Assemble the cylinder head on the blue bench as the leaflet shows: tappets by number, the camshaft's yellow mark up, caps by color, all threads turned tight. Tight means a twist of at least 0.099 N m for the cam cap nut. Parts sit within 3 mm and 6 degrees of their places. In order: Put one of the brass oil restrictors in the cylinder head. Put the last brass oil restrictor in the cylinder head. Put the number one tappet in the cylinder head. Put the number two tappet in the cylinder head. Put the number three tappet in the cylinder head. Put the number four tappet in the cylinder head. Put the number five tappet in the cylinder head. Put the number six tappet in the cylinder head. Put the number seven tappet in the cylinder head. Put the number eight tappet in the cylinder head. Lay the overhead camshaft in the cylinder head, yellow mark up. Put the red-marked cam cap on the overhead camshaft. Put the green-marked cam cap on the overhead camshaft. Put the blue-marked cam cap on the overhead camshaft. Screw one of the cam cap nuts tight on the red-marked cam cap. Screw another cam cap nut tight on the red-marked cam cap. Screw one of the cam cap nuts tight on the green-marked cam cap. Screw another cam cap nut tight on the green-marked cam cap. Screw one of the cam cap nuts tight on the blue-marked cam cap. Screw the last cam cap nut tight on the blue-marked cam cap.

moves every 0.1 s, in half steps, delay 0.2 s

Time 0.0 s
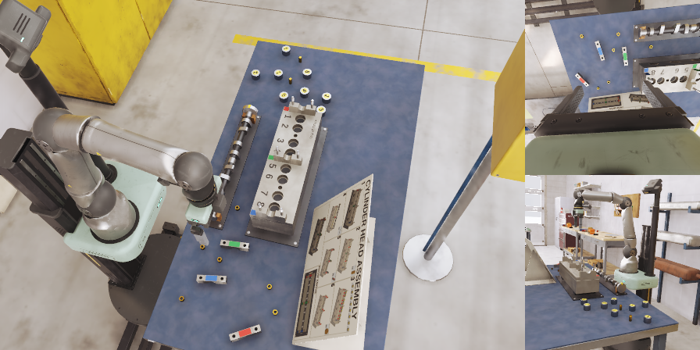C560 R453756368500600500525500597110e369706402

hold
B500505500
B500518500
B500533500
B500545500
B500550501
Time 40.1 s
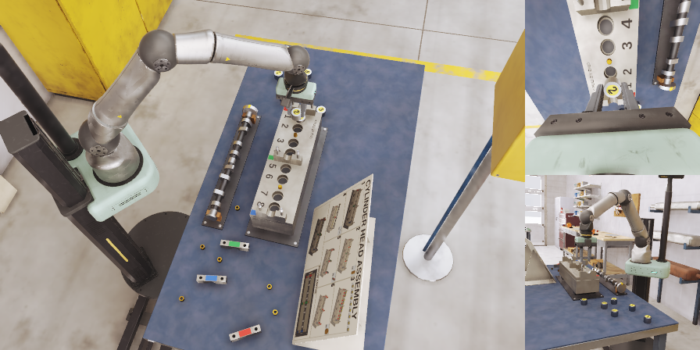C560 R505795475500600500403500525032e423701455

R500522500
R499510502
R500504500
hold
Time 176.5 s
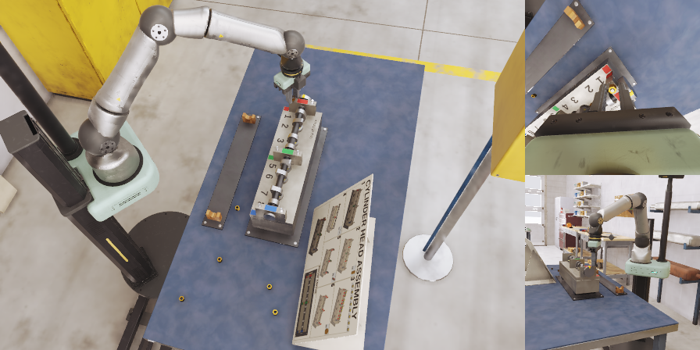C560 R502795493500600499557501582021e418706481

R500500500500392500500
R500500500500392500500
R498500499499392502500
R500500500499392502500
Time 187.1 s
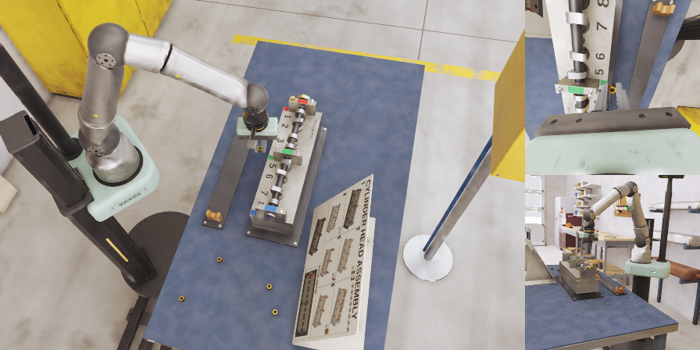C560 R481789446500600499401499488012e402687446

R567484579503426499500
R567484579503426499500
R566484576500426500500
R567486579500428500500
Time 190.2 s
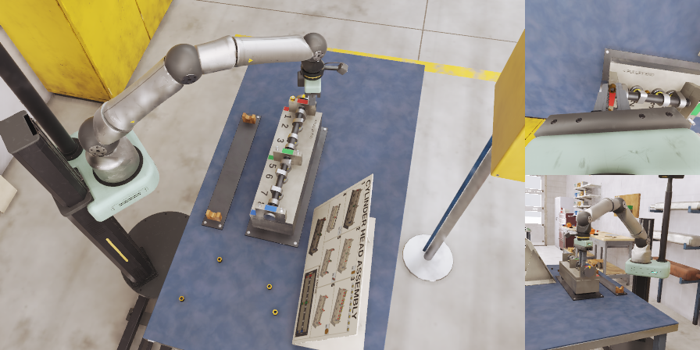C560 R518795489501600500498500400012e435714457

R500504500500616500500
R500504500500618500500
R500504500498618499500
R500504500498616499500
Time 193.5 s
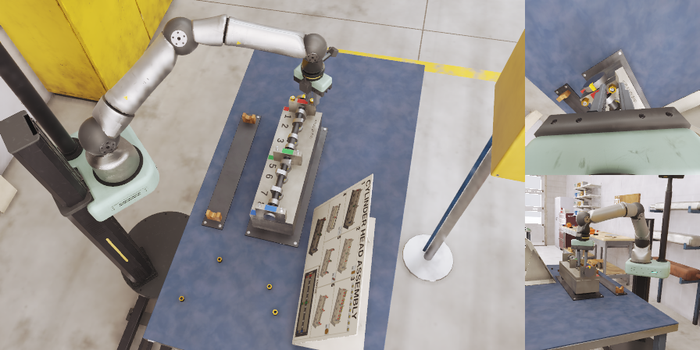C560 R518795488501600500578500437021e428721489

R500500500500390500500
R500500500500388500500
R500498500500386500500
R500500500499386502500
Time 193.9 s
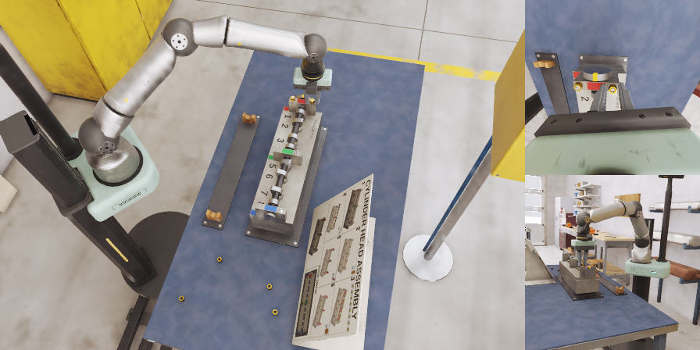C560 R518795489500600501600500499021e429719485

R502500501499388502500
R500500500500388500500
R500498500500386500500
R500500500500388500500e503496484
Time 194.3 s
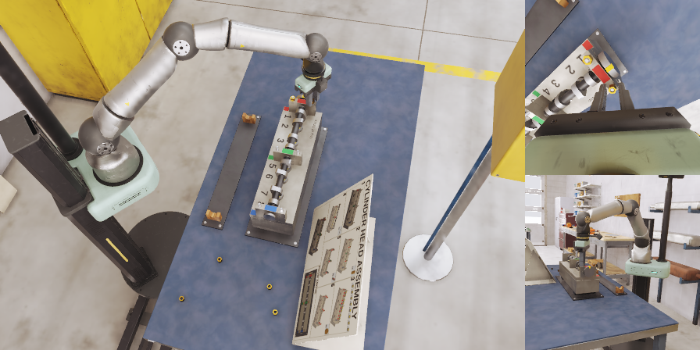C560 R518795489499600500556500583021e430717479

R500500500500388500500
R499500502500386500500
R501498498500386500500
R501500498500388500500
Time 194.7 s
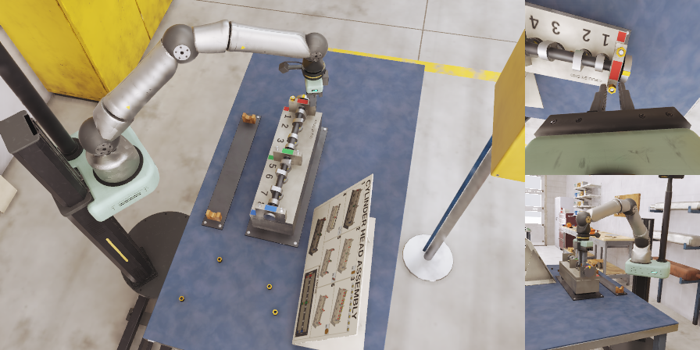C560 R518795489500600500484500599021e431716476

R499500502500388500500
R500500500499386502500
R500500500499386502500
R500500500500388500500
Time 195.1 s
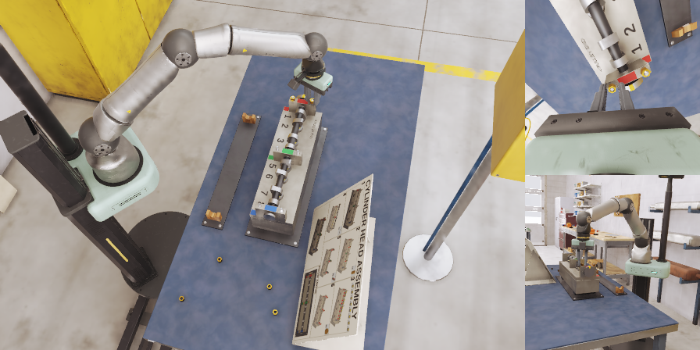C560 R518795489500600499409500541021e432715469

R500498500500388500500
R500500500500386500500
R500500500502386501500
R498500499502388501500
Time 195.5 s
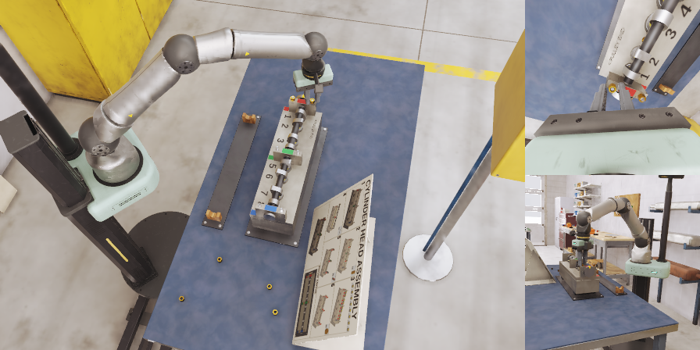C560 R518795489500600499410500457021e434714463

R500500500500388500500
R500500500500394500479e504502487
R500500500500436500500
R500500500500478500500
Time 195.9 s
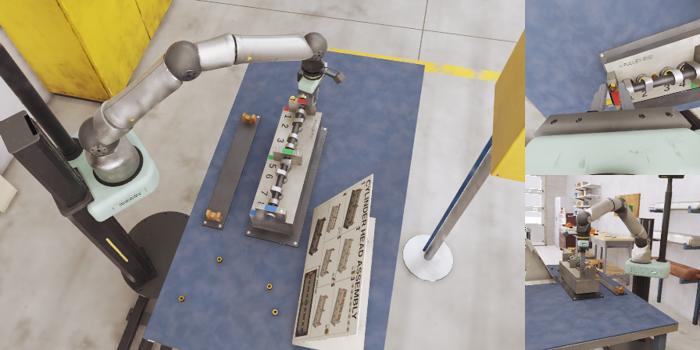C560 R518794488500600500473500404013e435715459

hold
R500500500500508500500
R500500500500550500500
R500500500500592500500
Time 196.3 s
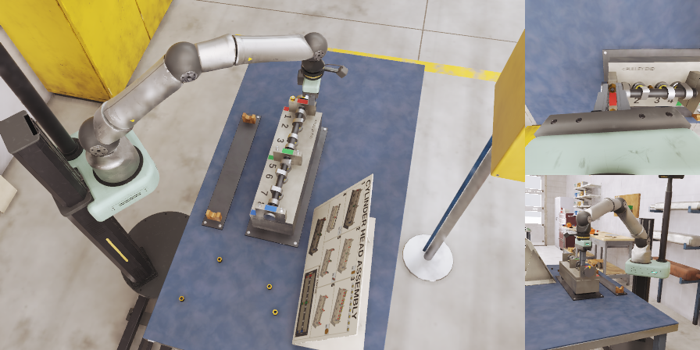C560 R518794489500600500480500402012e435715459

R500500500500610500500
R500500500500612500500
R500500500500612500500
R500500500500614500500
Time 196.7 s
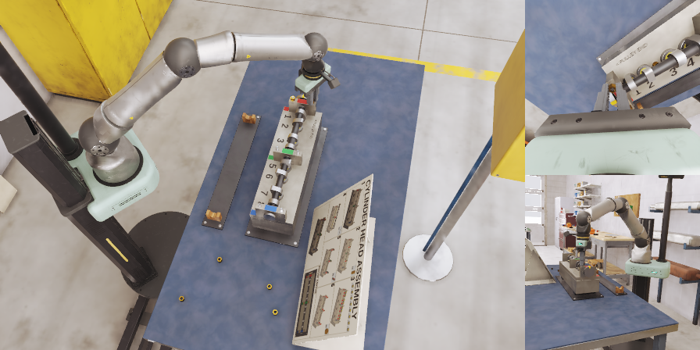C560 R518794489500600500423500436012e434714462

R500500500500614500500
R500500500500612500500
R500500500500612500500
R500500500500614500500
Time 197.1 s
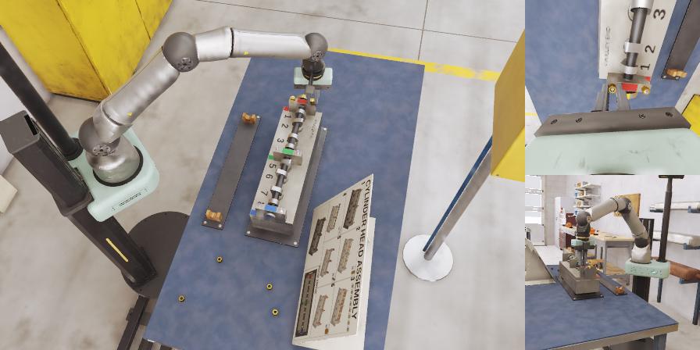C560 R518795489500600500404500528012e432714468

R500500500500612500500
R500500500498612499500
R500500500498614499500
R500500500500612500500
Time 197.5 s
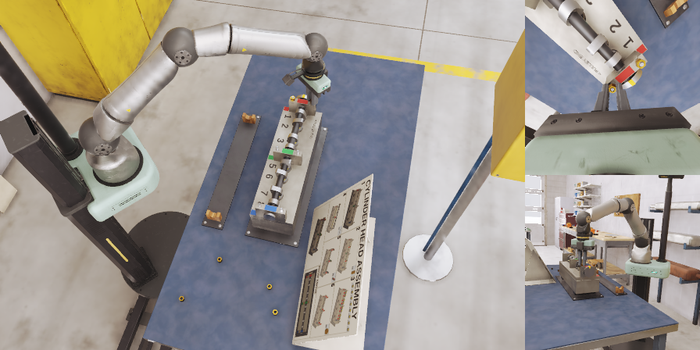C560 R518795488500600500460500592012e431715473

R500500500500612500500
R500500500500614500500
R500500500500614500500e492508530
R500500500500612500500
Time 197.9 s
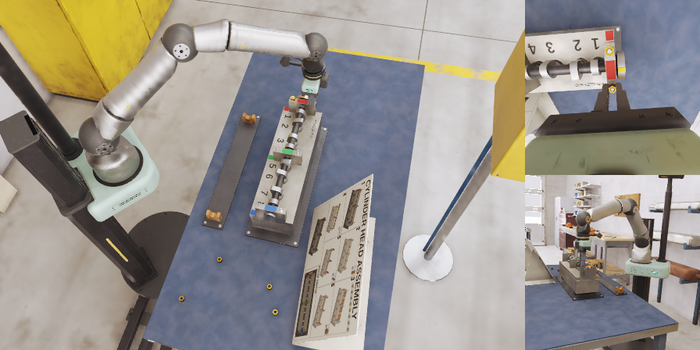C560 R518795488500600500544500590012e430716478

R500500500498612499500
R500500500498614499500
R500500500501614498500
R500500500501612498500
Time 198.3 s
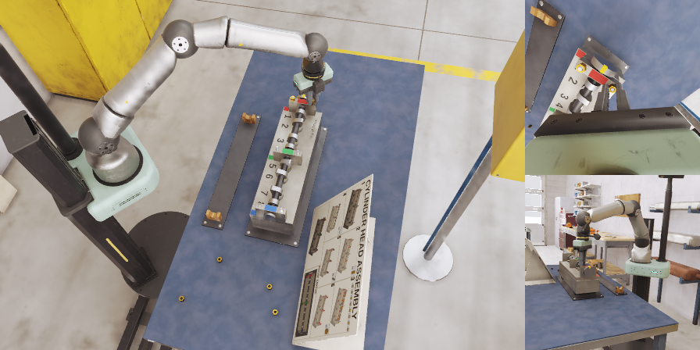C560 R518795488500600500597500524012e429719484

R500500500500612500500
R500500500500606500500
R500500500498566499500
hold
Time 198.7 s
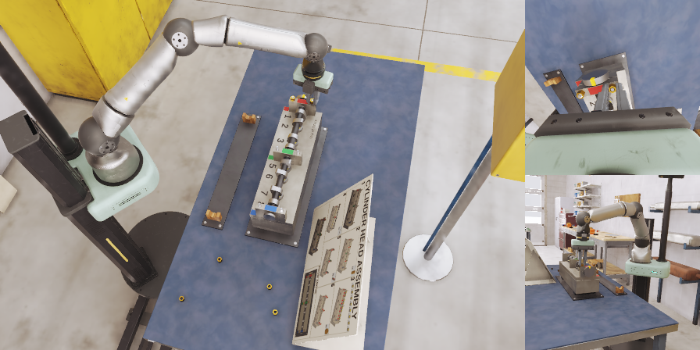C560 R518795488500600500582500443012e428721488

hold
R500500500500500500500
R500500500500500500510
R500500500500500500509
hold
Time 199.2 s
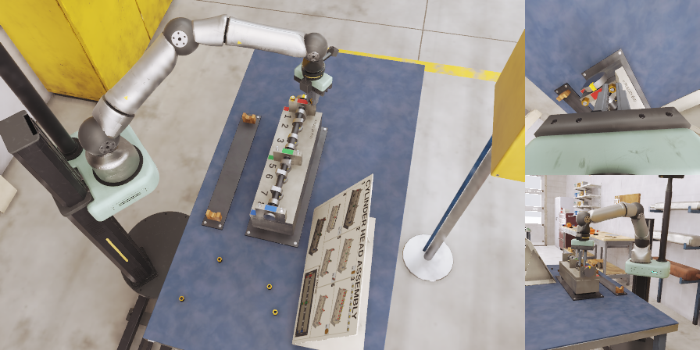C560 R518795488500600500576500435012e428721489

hold
R500500500500492500500
R500500500500452500500
R500500500500408500500e502492487
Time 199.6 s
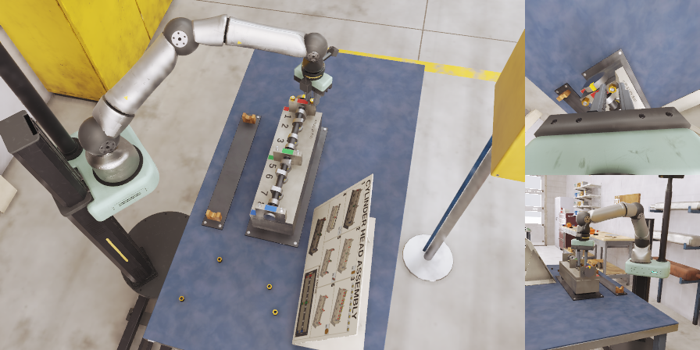C560 R518795489500600500577500436021e428721489

R500500500500390500500
R499500502500388500500
R500500500500388500500
R500500500499386502500
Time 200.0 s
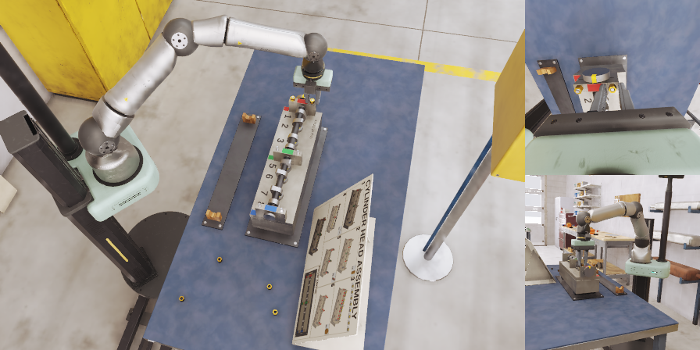C560 R518795489500600500600500499021e429719485

R500500500499386502500
R500500500500386500500
R500500500500388500500
R500500500499388502500
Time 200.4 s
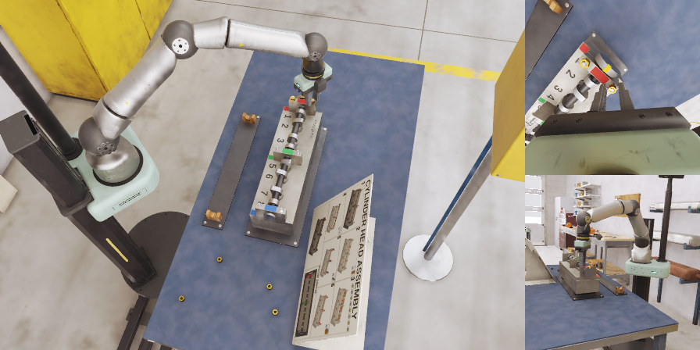C560 R518795489500600500565500576021e430716479

R500500500500388500500
R498500499500388500500
R501500498500386500500e504496482
R500500500499386502500
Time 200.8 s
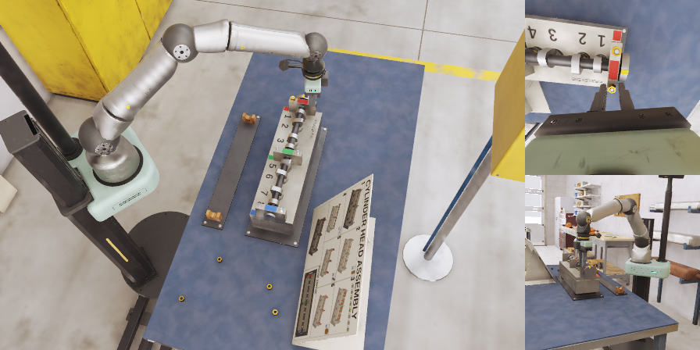C560 R518795489501600500484500599021e431715474

R499500502499386502500
R500498500500388500500
R501500498500388500500
R500500500500386500500
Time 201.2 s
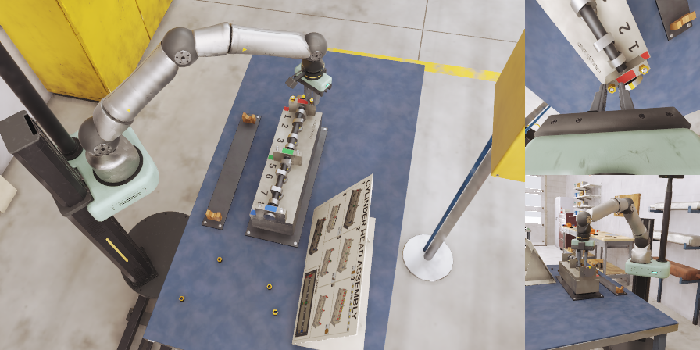C560 R518795489500600499414500551021e432714469

R500500500500386500500
R500500500500388500500
R500500500499388502500
R500500500499386502500
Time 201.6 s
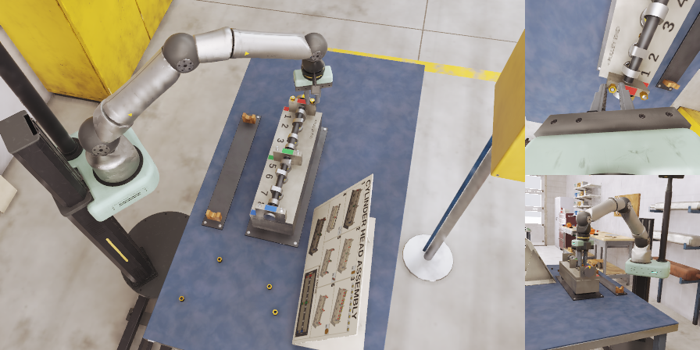C560 R518795489500600500406500467021e433714464

R500500500500388500500
R500500500500396500479
R500500500500436500500
R500500500502478501500
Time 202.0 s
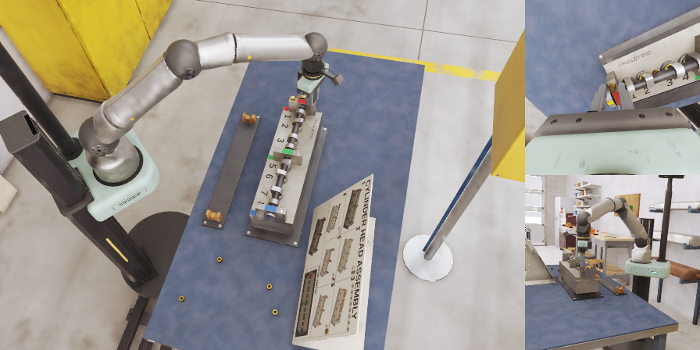C560 R518795489500600499464499407021e435715458

hold
R500500500500508500500
R500500500500548500500
R500502500500592500500
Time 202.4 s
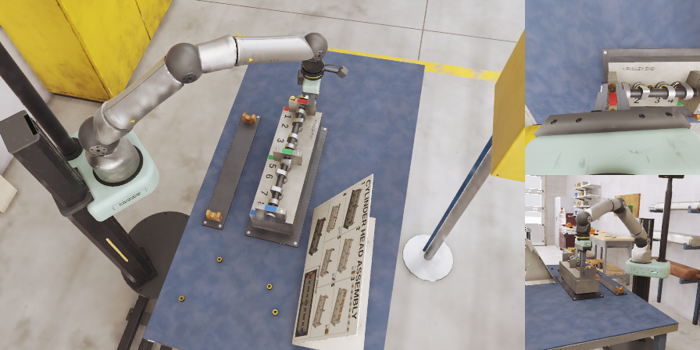C560 R518795489500600500482500402012e435715458

R500502500500612500500
R500502500500612500500
R500502500498612499500
R500502500498614499500
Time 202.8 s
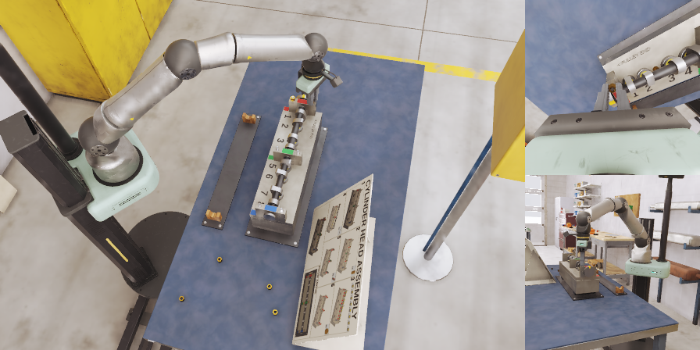C560 R518795489500600500423500436012e434714462

R500502500500614500500e492500531
R500500500500614500500
R500500500500612500500
R500500500500612500500
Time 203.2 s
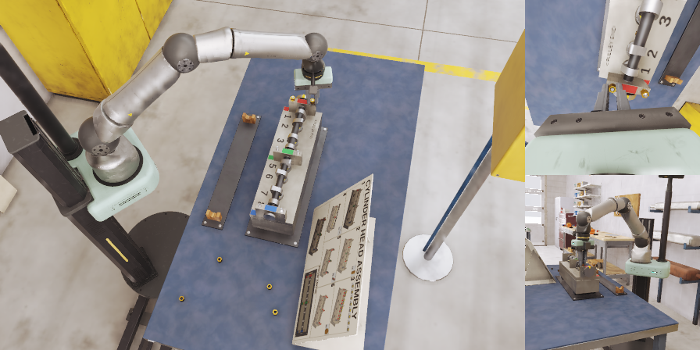C560 R518795489500600500402500518012e432714468

R500500500498614499500
R500502500500614500500
R500502500500612500500
R500502500500612500500
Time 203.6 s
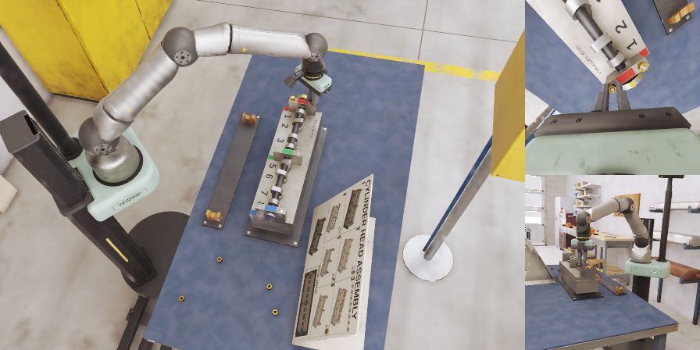C560 R518795489500600500450500587012e431715473

R500502500500612500500
R500502500500612500500
R500502500500614500500
R499502502500614500500
